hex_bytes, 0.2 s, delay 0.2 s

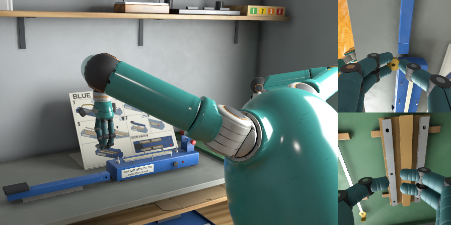R 375 517 1656, 0 99 12, -52 -10 85, 14, tips 0 -16 129, 12 15 131, -12 15 131. L -203 423 1245, 1 100 0, -53 0 85, 8, tips 0 14 145, 12 -11 146, -12 -12 146. Base. Camera 578, 1 24 97, 100 -2 0

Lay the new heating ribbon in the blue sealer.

83D6938928618247FFE35800800800800800800800800800800800800800800800FFF800800800800800800800800800800800800
